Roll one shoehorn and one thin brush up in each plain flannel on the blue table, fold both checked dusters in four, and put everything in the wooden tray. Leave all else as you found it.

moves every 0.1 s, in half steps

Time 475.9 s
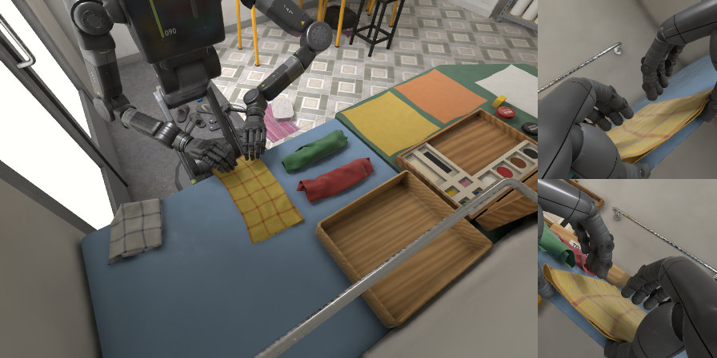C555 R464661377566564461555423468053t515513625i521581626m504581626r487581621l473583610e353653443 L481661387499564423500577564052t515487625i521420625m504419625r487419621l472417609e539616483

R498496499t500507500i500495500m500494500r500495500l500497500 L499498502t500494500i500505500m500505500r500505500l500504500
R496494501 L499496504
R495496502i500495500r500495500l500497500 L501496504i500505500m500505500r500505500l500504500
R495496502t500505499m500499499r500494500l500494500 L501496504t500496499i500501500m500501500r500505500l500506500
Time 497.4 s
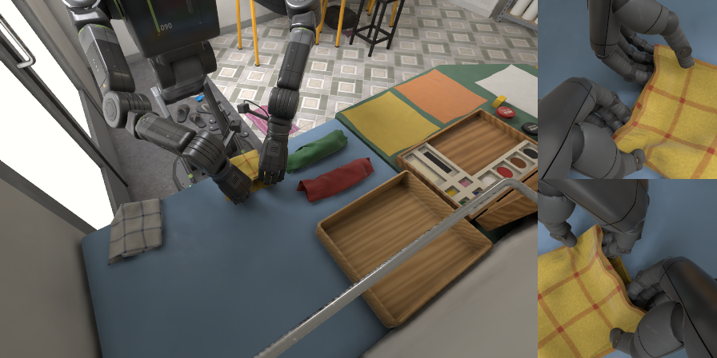C555 R472657358473585545578547459024t515527624i521567625m504566625r487567622l473569609e403613390 L494657368489598518517484597024t515473624i521433625m504434625r487433621l473431610e523579454

R507492473491500495500 L519494477
R509490467488500492500 L522492474499498497500
R507486467482502490500 L524488474494494494500e487494489
R504482470479502488500 L522482478488490492500
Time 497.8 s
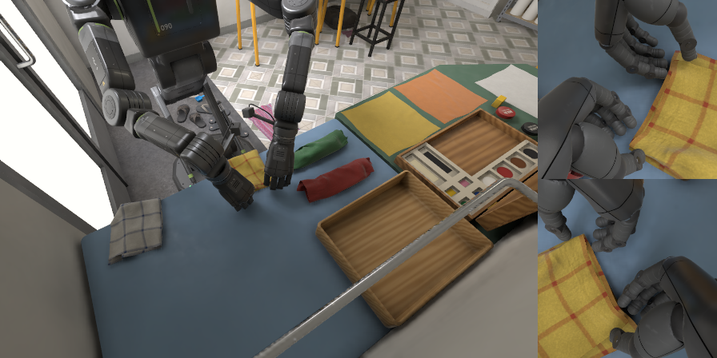C555 R474656351477590538580539455024t515527624i521567625m504566625r487567622l473569609e403611389 L499656362490598516515486598024t515473624i521433625m504434625r487433621l473431610e520581452

R499478478480504491500 L516476491486490491500
R494472487480504491500 L509472503488490492500
R490468492482504490500 L509468510490490492500
R486464493484502490500 L509464511490490492500
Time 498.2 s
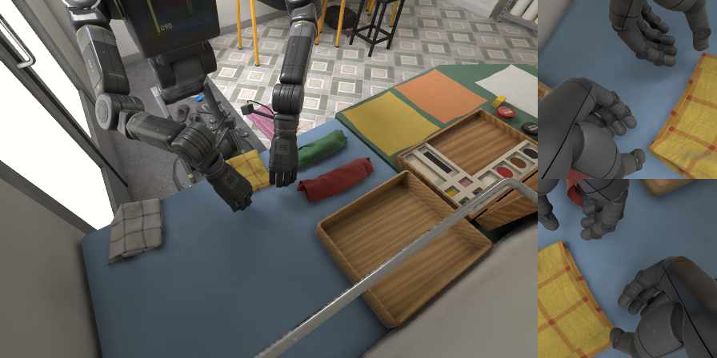C555 R474651347485596525581526448024t515527624i521567625m504566625r487567622l473569609e397614388 L502651361496600507507493600024t515473624i521433625m504434625r487433621l473431610e522574454

R487460494486502491500 L507460511489492494500
R489460496487502494500 L508460509491492495500
R491466497491502495500 L506468506495494496500e503466510
R494474498492502497500 L504476506497496497500
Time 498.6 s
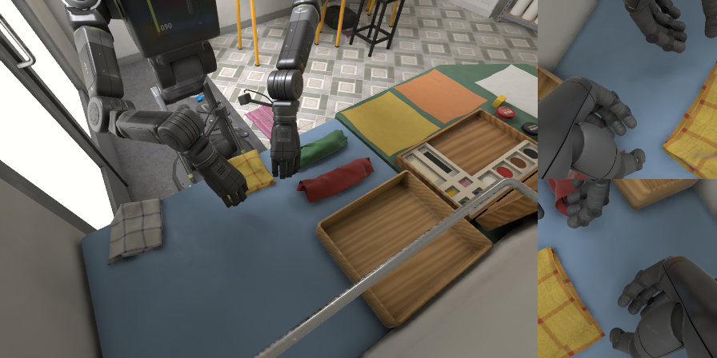C555 R472644345490598517582518445024t515527624i521567625m504566625r487567622l473569609e392615387 L503644362499600501502499600024t515473624i521433625m504434625r487433621l473431610e525566457

R496486501 L501486504
hold
L501498503
hold
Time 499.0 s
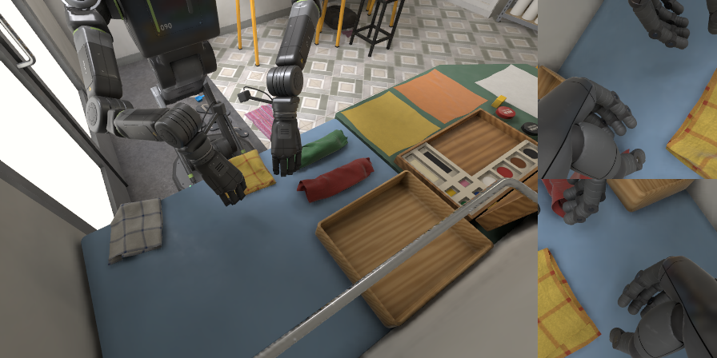C555 R471642345491598515582516444024t515527624i521567625m504566625r487567622l473569609e391615387 L504642363500600500501500600024t515473624i521433625m504434625r487433621l473431610e525564457

hold
R486496504494504494500t500494500i500505500m500506500r500505500l500506500 L493496508494498498500t500506500i500494500m500494500r500494500l500494500
R470494507487510489500t500489500i500511500m500512500r500511500l500511500 L484496516488494498500t500512500i500489500m500488500r500488500l500489500e511494512
R452494511480514485500t500484500i500516500m500516500r500515500l500513500 L475496523482492498500t500516500i500484500m500484500r500484500l500486500e520502522
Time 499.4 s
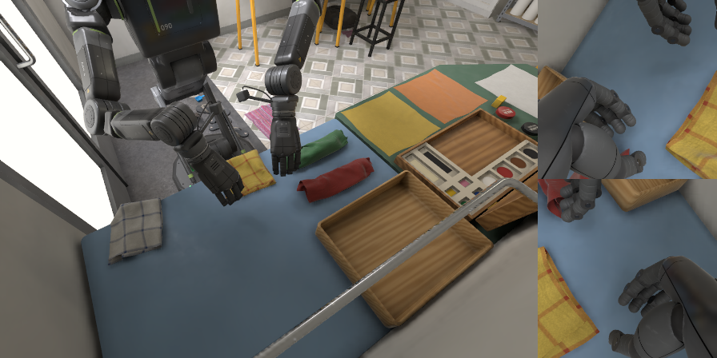C555 R469642345495599510580510441034t515523624i521571625m504571625r487571622l473574610e386618387 L503642364501600496499504600034t515477624i521428625m504429625r487428621l472426610e526563459

R444494515474518483500t500484500i500516500m500516500r500516500l500515500 L469494528480490497500t500516500i500485500m500484500r500486500l500485499e522510522
R440496515473520480500 L469494529478490497500m500490500r500490500
R442496516473520480500 L469496528477488499500
R442496516473520480500 L470496526477488499500l500499500
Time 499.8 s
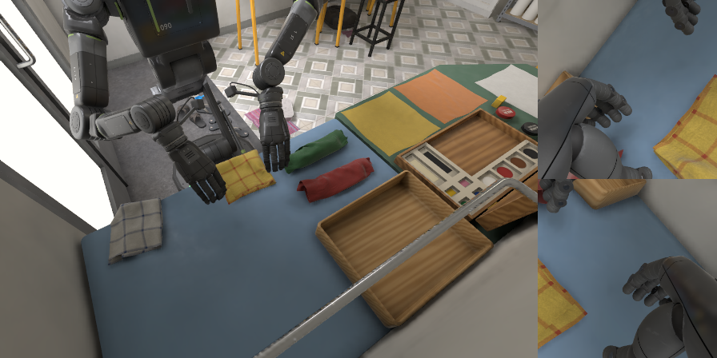C555 R459641346507600494573490432063t515508624i521586625m504586625r487586622l473589609e368628393 L497641368503599483493517598063t515492624i521414625m504414625r487414621l472411609e531567464

R442496516475518481500 L470496526477490499500
R442498514475518481500 L470496526476490496500
R442498514472520482500e430528550 L469496528476488496500
R444498515472520482500 L469496528478490497500
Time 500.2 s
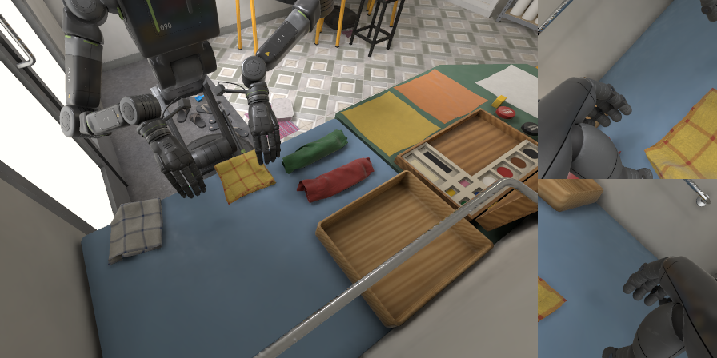C555 R447641348519594473560467427065t515507624i521587625m504587625r487587622l473589609e352634403 L491640373507594468486533593065t515493624i521414625m504413625r487413621l472411609e534576467

R444496515473520480500 L470496526477490499500e499536502
R449496514475518481500 L473496524479490499500
R456498512478516484500 L475498523482492498500
R464500511482512490500 L481498519486492497500
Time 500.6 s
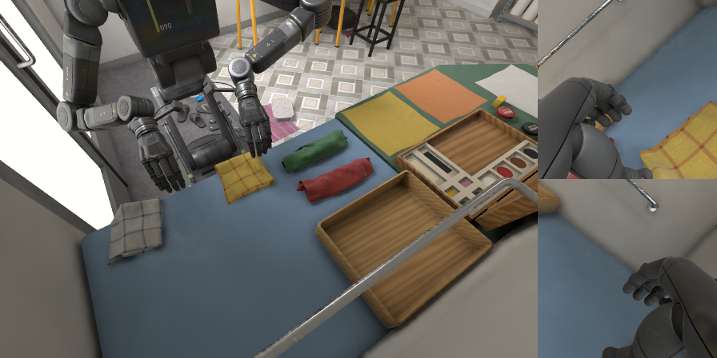C555 R435640350528583452542444428065t515507624i521587625m504587625r487587622l473589609e341640416 L485640378512587453479549585065t515493624i521414625m504413625r487413621l472411609e533584468

R474500508487510494500 L487498513490494499500
R486498504493506496500 L491498508494498500500
hold
hold
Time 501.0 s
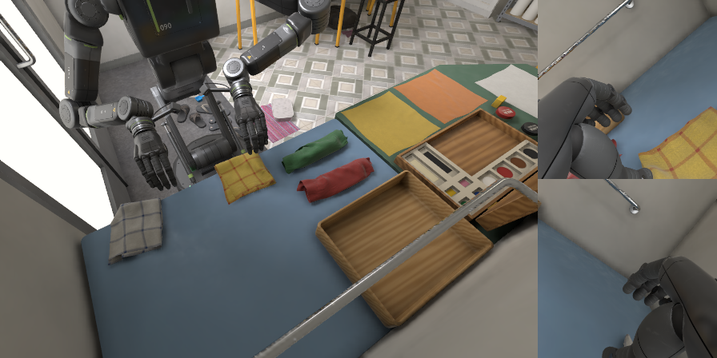C555 R431639351529579445536438430065t515507624i521587625m504587625r487587622l473589609e339642422 L483639379514585449477553582065t515493624i521414625m504413625r487413621l472411609e533587467

hold
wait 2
R501498503 L502498501
L504500501
hold
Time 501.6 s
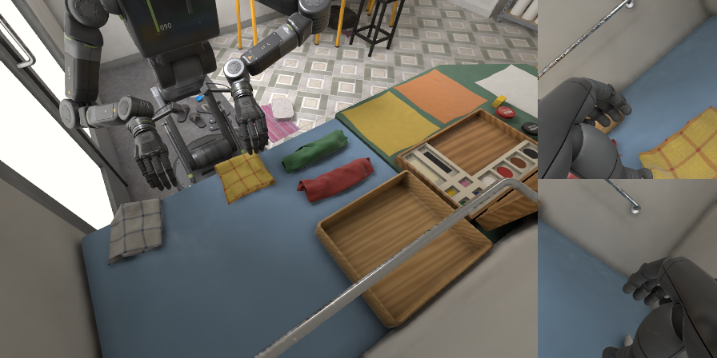C555 R432640351528579446536439430065t515507624i521587625m504587625r487587622l473589609e339642422 L483639379514585449477553582065t515493624i521414625m504413625r487413621l472411609e533587467

hold
L499498502
hold
R497506508496500499500 L494498506498498499500
R490516518492502497500 L483500511496496499500
R480530527489504496500 L471506517494494498500e481518481
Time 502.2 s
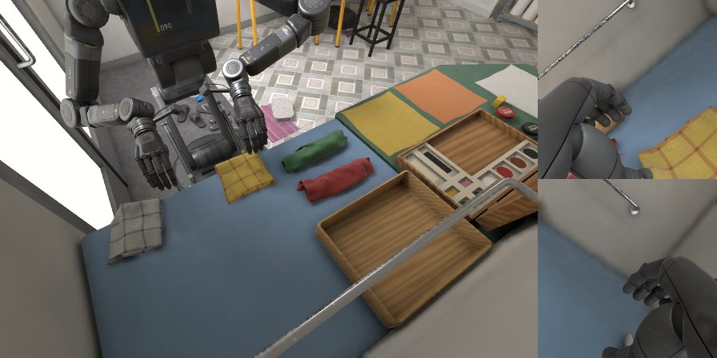C555 R431641351529578444536437431065t515507624i521587625m504587625r487587622l473589609e338643425 L482640380515584448477554581065t515493624i521414625m504413625r487413621l472411609e532588467

R472538533486506493500 L461510522491494497500e474524476
R467542533486508493500 L456512525489492496500
R466540531486508493500 L460514524491492497500
R466538524487506495500e494512585 L465518522491492497500
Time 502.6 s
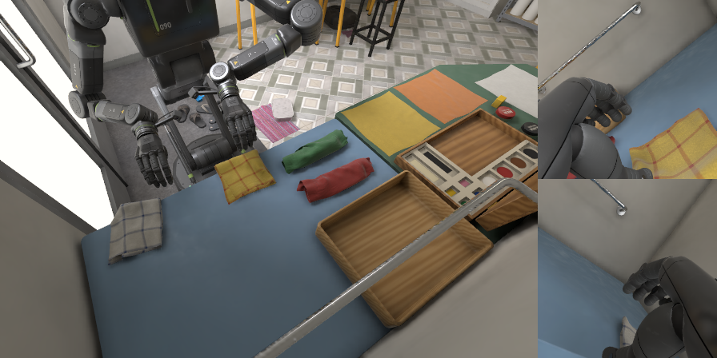C555 R424649358530570435529428436065t515507624i521587625m504587625r487587622l473589609e335647443 L474642384520580444474560576065t515493624i521414625m504413625r487413621l472411609e526594462

R466536518489506496500e497508575 L468520519491494497500
R470532509491506497500 L471522516491494497500
R472526501494506498500 L476522513491494497500
R472522495498506499500 L483526511491494497500
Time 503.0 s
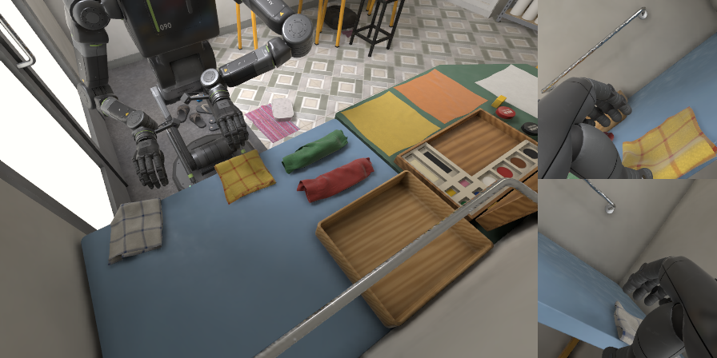C555 R418656360529565429524424440065t515507624i521587625m504587625r487587622l473589609e336648456 L468647387524576439472566570065t515493624i521414625m504413625r487413621l472411609e520602459

R472518488498506499500 L489526507491494497500e475526492
R470516481500506500500 L494526504491496497500e478528497
R467516478500504500500 L494528504491496495500e482540509
R462514476500504500500 L497532503493496496500e485552520
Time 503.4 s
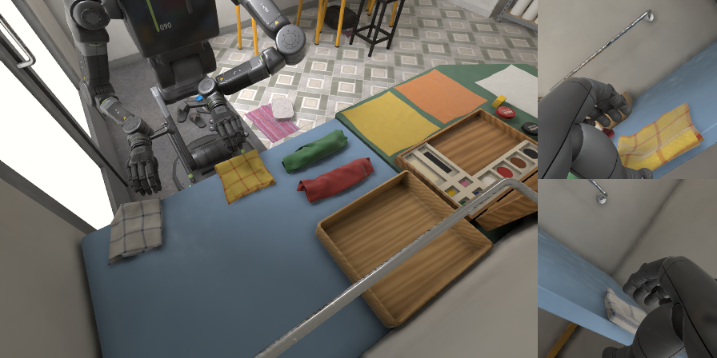C555 R411660356526564428522424439065t515507624i521587625m504587625r487587622l473589609e335648459 L466652388529571435472571565065t515493624i521414625m504413625r487413621l472411609e516609459

R456512474500504500500 L499536502492496497500e485556526
R457508472500504500500 L501536503492498497500e486548523
R457504472500504500500 L501536503492498497500e485540520
R464504477500504500500 L500530500492498497500e485534518
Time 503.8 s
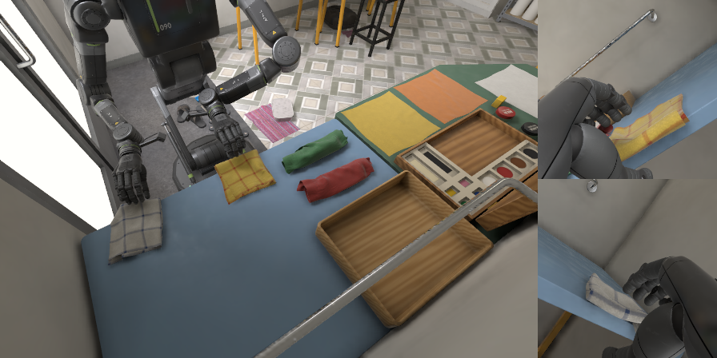C555 R402662350524564428520423439065t515507624i521587625m504587625r487587622l473589609e333647458 L466660388532566432472575560065t515493624i521414625m504413625r487413621l472411609e512619463

R472500482 L500524500e488530517
R483500488 L501516503496500499500e494520513
L504506501498500499500e497508508
L502500501
